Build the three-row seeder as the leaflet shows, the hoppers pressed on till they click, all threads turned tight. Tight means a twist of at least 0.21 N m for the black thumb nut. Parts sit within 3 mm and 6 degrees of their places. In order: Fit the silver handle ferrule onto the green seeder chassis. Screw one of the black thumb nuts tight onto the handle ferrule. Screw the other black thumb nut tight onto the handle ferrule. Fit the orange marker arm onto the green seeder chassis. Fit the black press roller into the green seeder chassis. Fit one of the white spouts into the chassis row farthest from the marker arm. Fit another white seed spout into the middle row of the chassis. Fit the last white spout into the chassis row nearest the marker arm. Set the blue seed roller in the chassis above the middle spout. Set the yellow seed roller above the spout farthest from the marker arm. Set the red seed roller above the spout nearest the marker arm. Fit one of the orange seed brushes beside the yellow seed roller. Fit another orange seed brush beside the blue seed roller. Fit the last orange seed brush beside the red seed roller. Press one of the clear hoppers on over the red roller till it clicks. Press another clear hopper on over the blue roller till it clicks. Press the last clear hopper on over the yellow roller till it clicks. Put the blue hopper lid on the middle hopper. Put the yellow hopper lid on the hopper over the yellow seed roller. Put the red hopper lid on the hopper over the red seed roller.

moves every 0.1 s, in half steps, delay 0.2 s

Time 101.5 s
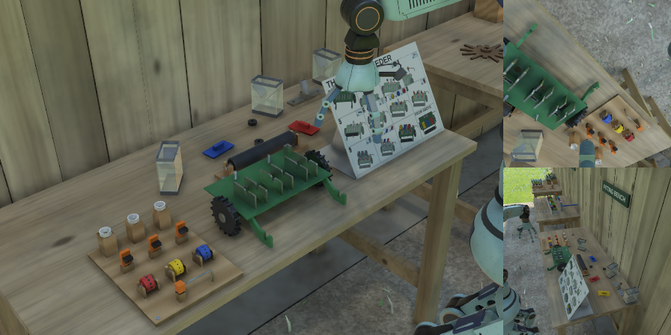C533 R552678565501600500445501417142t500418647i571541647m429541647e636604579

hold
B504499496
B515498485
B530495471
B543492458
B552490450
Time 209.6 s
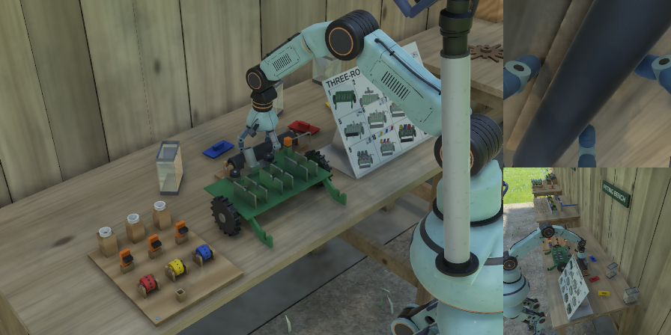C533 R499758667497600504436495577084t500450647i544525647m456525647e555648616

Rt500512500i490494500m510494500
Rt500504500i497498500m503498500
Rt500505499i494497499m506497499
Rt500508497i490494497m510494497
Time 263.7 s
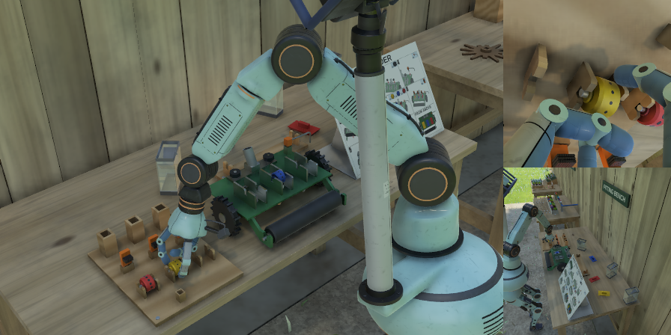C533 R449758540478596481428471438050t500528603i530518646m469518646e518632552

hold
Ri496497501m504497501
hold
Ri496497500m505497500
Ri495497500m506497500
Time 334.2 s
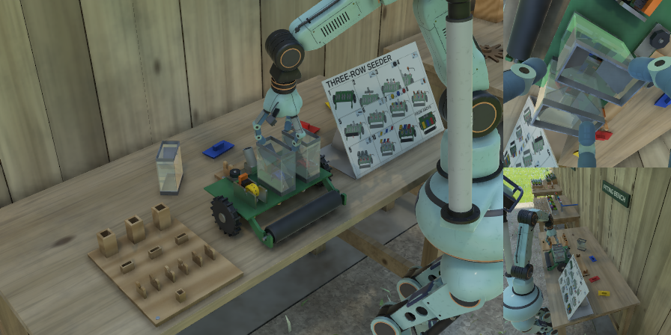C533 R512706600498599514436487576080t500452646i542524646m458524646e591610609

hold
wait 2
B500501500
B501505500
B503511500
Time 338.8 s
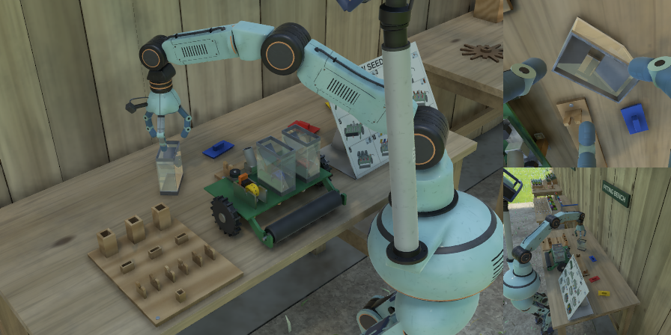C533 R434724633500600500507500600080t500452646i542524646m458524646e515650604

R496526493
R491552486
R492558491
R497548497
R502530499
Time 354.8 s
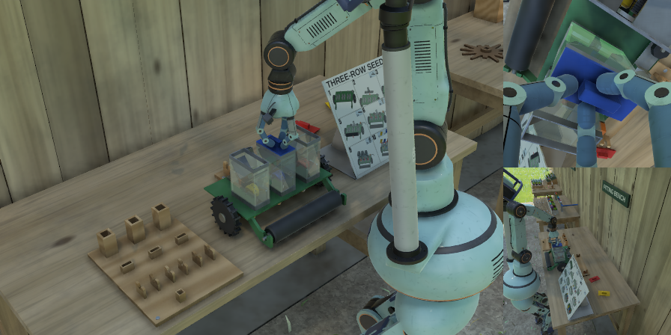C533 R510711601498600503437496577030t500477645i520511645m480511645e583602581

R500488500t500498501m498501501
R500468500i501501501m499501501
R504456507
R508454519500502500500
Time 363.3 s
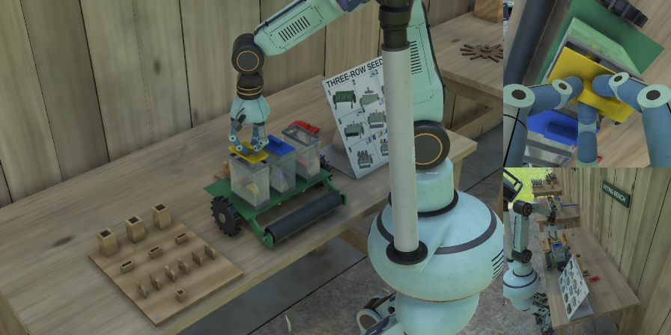C533 R493708587500600503436498576012t500487645i513507646m488507646e569605582

R503504500498500501500
R503506500498502501500
R503506500
R500508500
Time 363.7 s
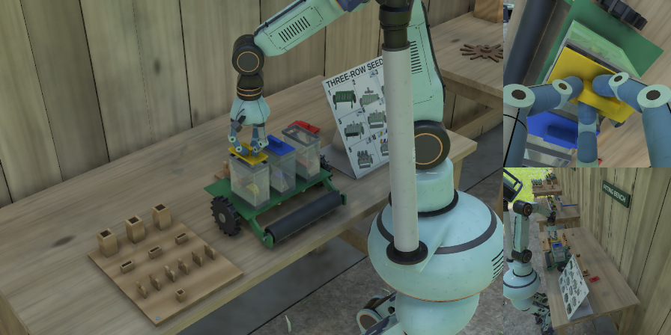C533 R493708587499600502436498577012t500487645i513507646m488507646e570605582

R500514500
R500518500
R500512500
hold
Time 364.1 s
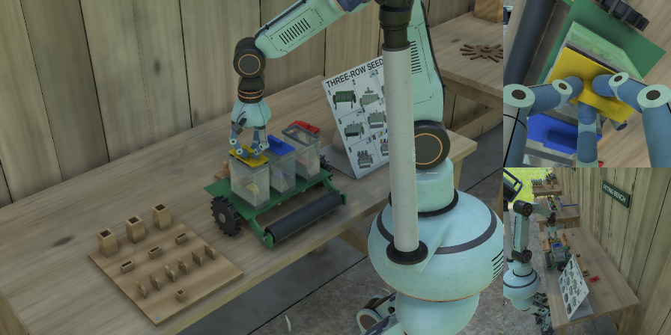C533 R493711587499600502436498577012t500487645i513507646m488507646e568605583

hold
Rt500504498i493497497m506497497
Rt500499500i499500500m500499500
Rt500498500i502501500m498501500
Rt500496500i504502500m497502500
Rt500489500i509506500m491506500
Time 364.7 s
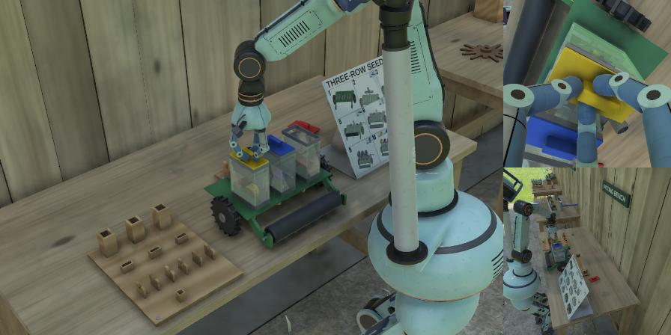C533 R493712587499600502436498577016t500485645i514508646m486508646e568605583

R500502500t500488501i511507500m488507500
Rt500489501i511507500m488507500
Rt500492501i509505500m491506500
Rt500493502i502501501m497502501
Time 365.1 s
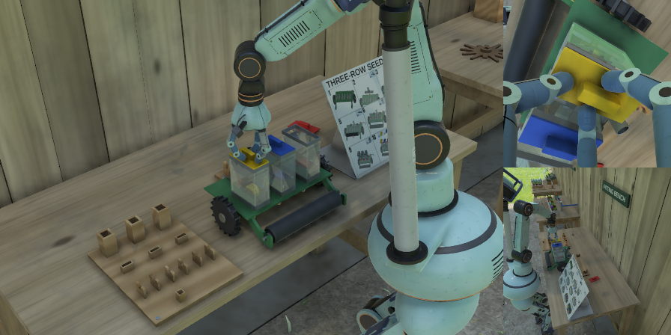C533 R493712587499600502436498577037t500475645i524514646m476514646e568605583

Rt500494502i498499501m502499501
hold
Rt500497501i498499500m501499500
Rt500505499i493496498m506496498
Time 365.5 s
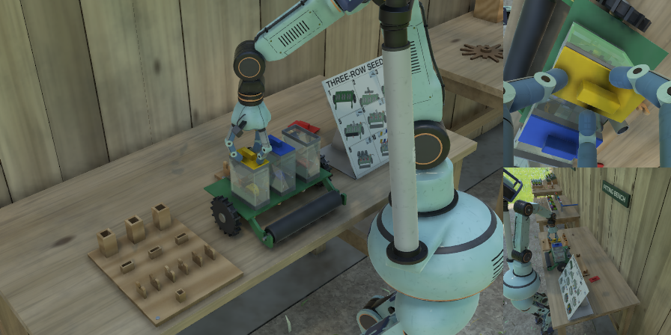C533 R493712587499600501436498577043t500471646i526515647m474515647e568605583

Rt500510497i488493495m511493495
R500492500t500512496i487493494m513493494
R500470500t500496502i504503502m497502502
R502456506t500492503i509505504
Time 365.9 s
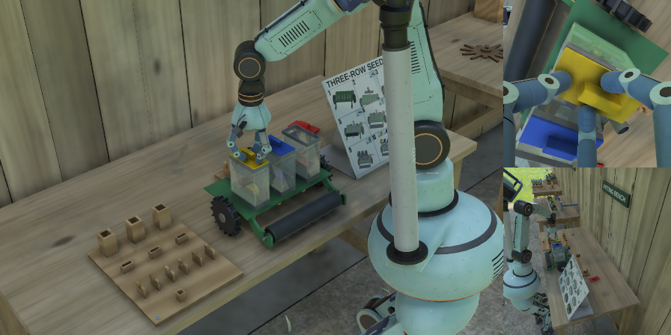C533 R493711587499600501436498577022t500480644i515509643m484509643e568605583

R507454518
R516464549500498500500m496502501
R529482590499496498500
R538492616499494498500
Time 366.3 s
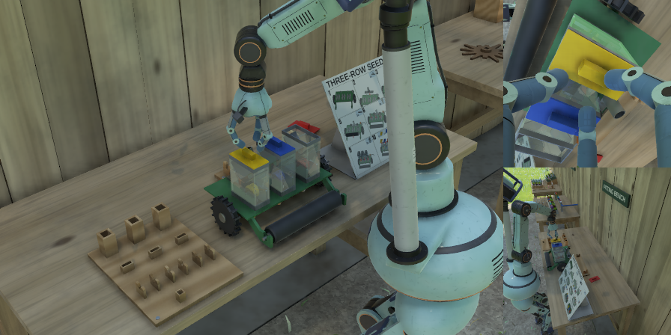C533 R495702592499600501436498576039t500472647i523514647m477514647e574604583

R543494628502494499500
R544494627502494499500
R544494627502494499500
R545494631502494499500
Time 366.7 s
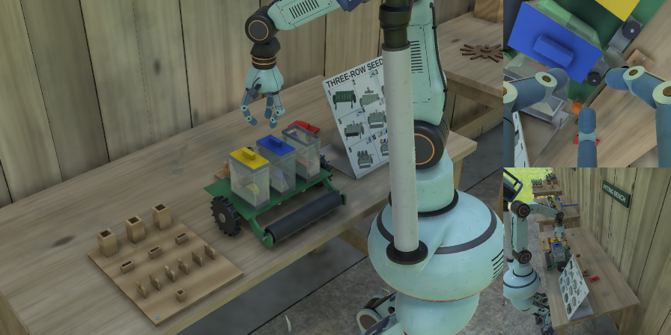C533 R504700618499600500432500574040t500472647i524514647m476514646e576603584

R544496629502494499500
R544496629
R543496628503496497500
R544496627503494497500
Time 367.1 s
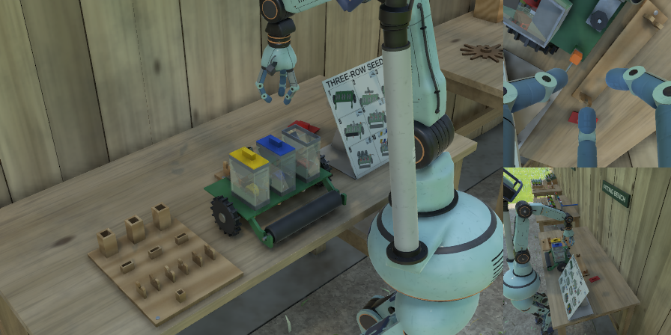C533 R514699646499600499429500571040t500472647i524514647m476514646e572605590

R544496629502494499500
R544508629502494499500
R543528622502494499500
R539556610502494499500
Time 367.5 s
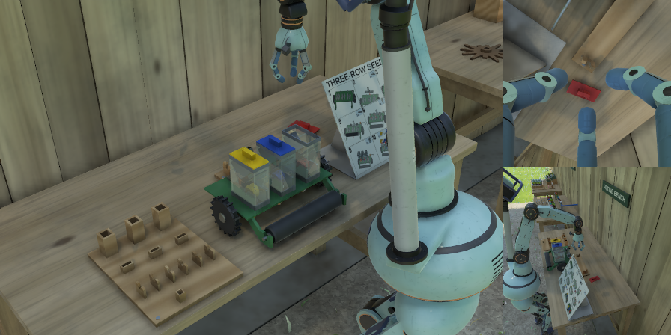C533 R525699677500600499426501567040t500472647i524514647m476514646e566610604

R532582593
R526604577503498500500
R521618563503496500500
R517624553
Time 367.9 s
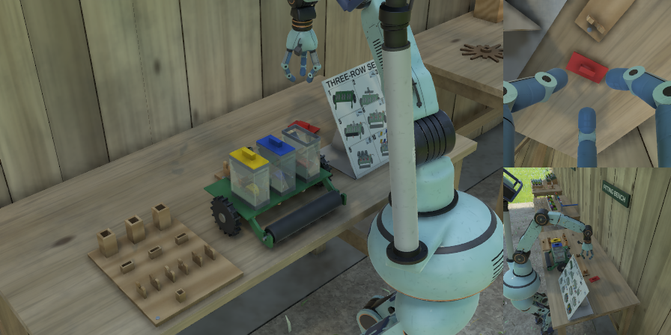C533 R531715695500600499424501565040t500472647i524514647m476514646e563620622

R516626551502498499500
R514616545
R512596537
R509564524503498500500
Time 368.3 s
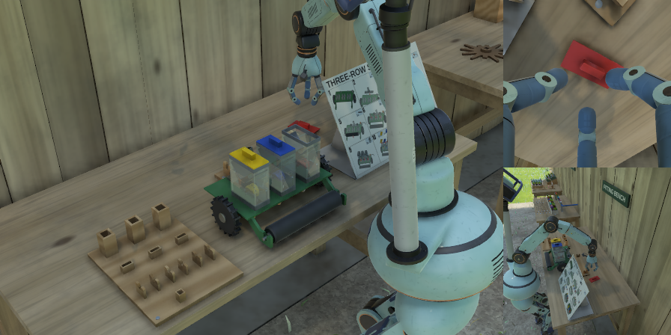C533 R535740706500600498423501564040t500472647i524514647m476514646e560634637

R503528510
hold
hold
hold
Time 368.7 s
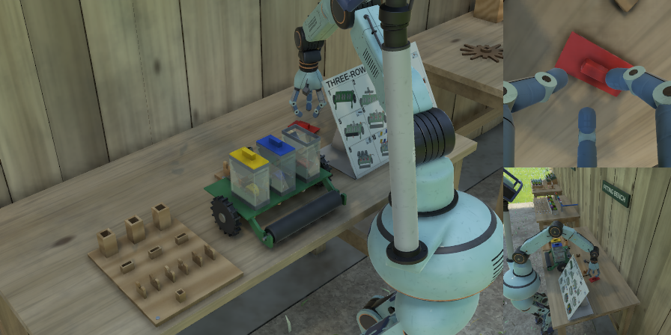C533 R536749710500600499422500563040t500472647i524514647m476514646e559639641

R499526498
R496550498500498500500
R497556500
R500548500
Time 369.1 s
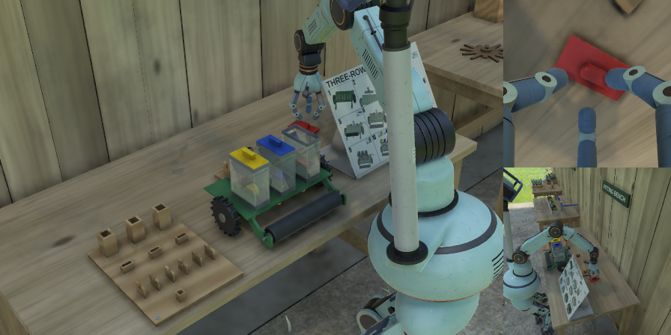C533 R536754709500600499422500563040t500472647i524514647m476514646e558641643

R502526499
R499508498
hold
hold
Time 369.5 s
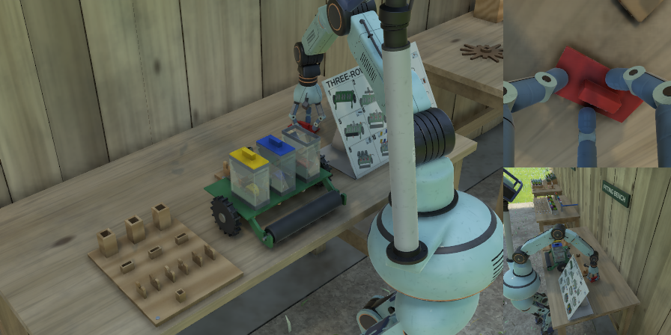C533 R536760709500600500422500562040t500472647i524514647m476514646e558644645

Rt500506500i495497500m505497500
Rt500512500i489494500m510494500
Rt500512500i489494500m510494500
Rt500512500i489494500m511494500
Rt500503499i496498498m504498499
